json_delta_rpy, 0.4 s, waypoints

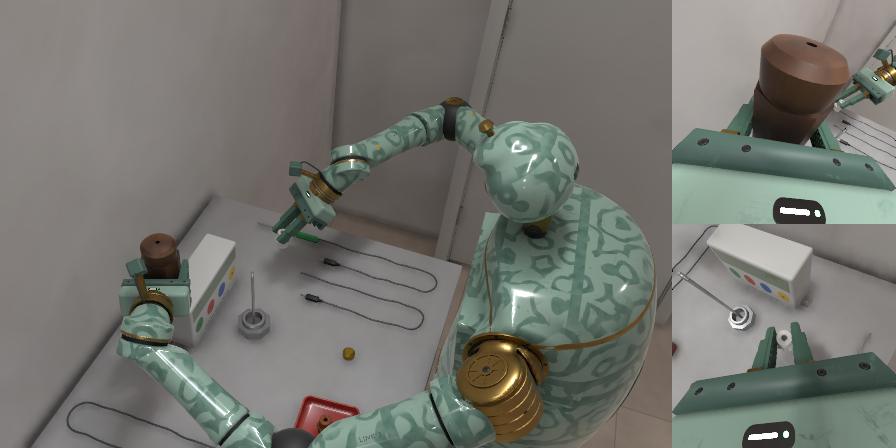R 535 -151 133, 54 45 -71, 65 -76 0, 20. L 660 106 239, 35 -90 -27, -93 -36 0, 62. Base. Camera 155 862 1199, 18 -70 -69, -95 -31 6

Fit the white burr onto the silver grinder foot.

{"right": {"position": {"x": -18.9, "y": 122.9, "z": 86.2}, "rotation": {"roll": 0.3, "pitch": -0.3, "yaw": 13.6}, "grip": 0.00}, "left": {"position": {"x": 0.0, "y": 0.4, "z": 0.1}, "grip": 0.48}, "base": {"forward": 0.2, "left": -0.1, "turn_left": 0.0}}
